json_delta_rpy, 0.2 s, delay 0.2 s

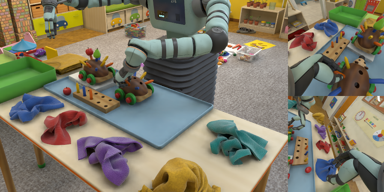R 639 -215 266, -1 0 -100, 77 64 0, 32, tips 13 17 105, 20 61 105, 5 62 106. L 529 98 102, -64 -26 -73, -74 48 48, 6, tips 14 -30 104, 20 -48 105, 5 -48 106. Base. Camera 1284 852 609, -66 -58 -47, -65 76 -1

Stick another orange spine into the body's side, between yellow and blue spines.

{"left": {"grip": 0.00, "thumb": {"thumb_x": -1.7, "thumb_y": 0.5, "thumb_z": 0.3}}}
